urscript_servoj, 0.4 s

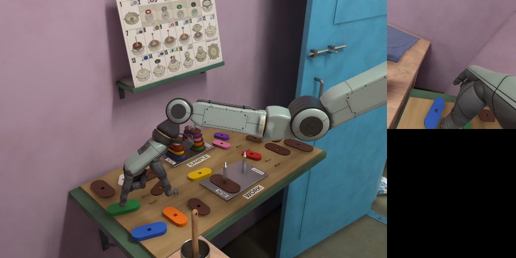R joints -52 52 47 21 -68 -26, 491 669 146, -10 2 -99, 22 97 0, 78, tips 19 -10 148, 19 122 149, 8 52 90, -14 48 80. Torso joints 712. Base. Camera -264 983 777, 75 -47 -46, -54 -84 -2
servoj([-0.9021, 0.9100, 0.8143, 0.3690, -1.1790, -0.4558])
rq_move(82)
set_thumb([0.019, -0.010, 0.148])
set_index([0.019, 0.122, 0.149])
set_middle([0.008, 0.052, 0.090])
set_ring([-0.014, 0.048, 0.080])
set_torso([0.712])
set_base([0.000, 0.000, 0.0000])

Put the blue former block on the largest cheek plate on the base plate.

servoj([-0.9015, 0.9088, 0.8280, 0.3684, -1.1884, -0.4527])
set_index([0.019, 0.123, 0.149])
set_ring([-0.014, 0.048, 0.079])
set_torso([0.698])
